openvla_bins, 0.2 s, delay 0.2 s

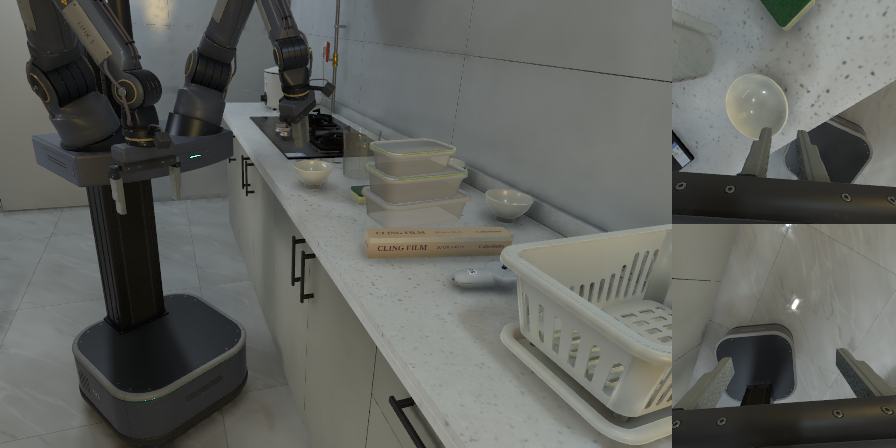R -385 -49 959, -6 92 40, -64 27 -72, 110. L -89 -221 1219, 6 79 61, -40 58 -71, 26. Base. Camera 1264, 6 -92 -39

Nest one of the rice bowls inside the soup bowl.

128 128 128 128 128 128 255 128 147 141 128 127 128 60 128 128 128
